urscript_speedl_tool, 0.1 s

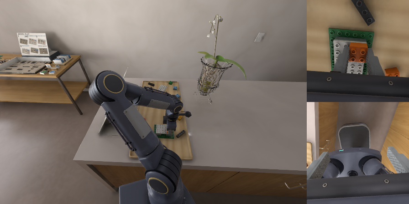R 404 233 -62, 0 100 0, 24 0 -97, 110. L 98 623 401, 0 100 0, -6 0 -100, 30. Base. Head 76 44. Camera 679, 0 69 72, 100 0 0

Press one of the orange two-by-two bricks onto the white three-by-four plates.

speedl(in_tool([0.008, -0.009, 0.002, 0.00, 0.00, 0.00]), a=5) # right
rq_move(0) # right
speedl(in_tool([-0.001, -0.006, -0.044, 0.00, 0.00, 0.00]), a=5) # left
rq_move(254) # left
set_base([0.000, 0.000, 0.00])
set_head([0.00, 0.00])
